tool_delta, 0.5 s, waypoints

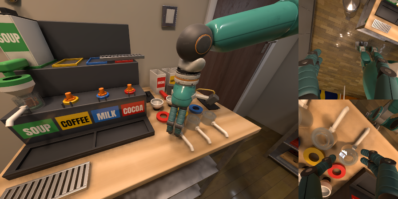R 95 244 247, 0 100 0, -46 0 -89, 61, tips 0 -39 146, 12 39 147, -12 39 146. L -364 -78 -173, 0 100 0, 79 0 61, 126, tips 0 75 145, 12 -74 147, -12 -74 147. Base. Head -38 31. Camera 283, 0 52 85, 100 0 0

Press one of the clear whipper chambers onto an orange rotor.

R500500503500500500475t500513500i500487500m500487500 L500500500 B500500500
